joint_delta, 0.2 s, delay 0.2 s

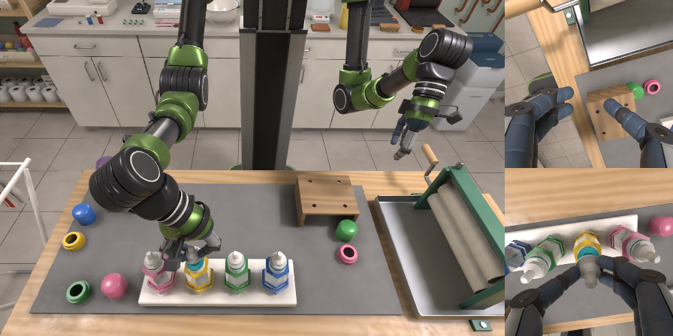R joints 3 52 57 39 -105 101, 739 -194 195, 0 -5 -100, -4 -100 5, 19, tips 0 -17 145, 12 18 146, -12 18 147. L joints 18 12 134 26 -111 158, 473 298 234, 0 0 -100, 93 -36 0, 36, tips 0 27 145, 12 -27 147, -12 -26 147. Torso joints 671. Base. Camera 988 -83 734, -66 1 -75, 0 100 2

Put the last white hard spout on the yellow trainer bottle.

R501490490494518484485t500507498i500493498m500492497 L500500500500500500501t500500500i500500500m500500500
